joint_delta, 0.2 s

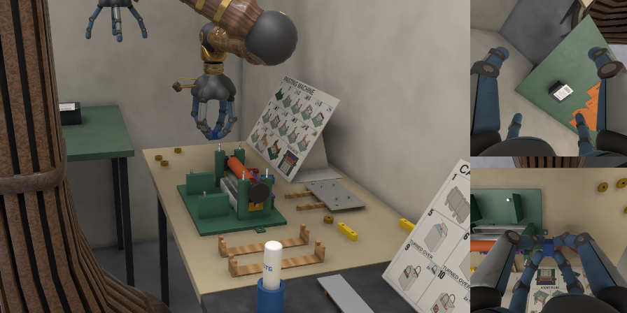R joints 34 61 -114 122 53 -87 51, 421 -10 167, 1 0 -100, 71 70 1, 31, tips 0 -27 177, 25 2 178, 2 24 178, -26 -2 178. L joints 14 93 100 130 -86 -80 -54, 204 660 382, 0 0 -100, 0 -100 0, 195, tips 0 110 179, 110 0 179, 0 -110 179, -110 0 179. Torso joints 545. Base. Camera 51 -1338 605, 30 89 -35, 95 -31 2

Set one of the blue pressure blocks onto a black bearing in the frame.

R517517508513520495489485t500507497i490491495m491492496r510508495 B500500500
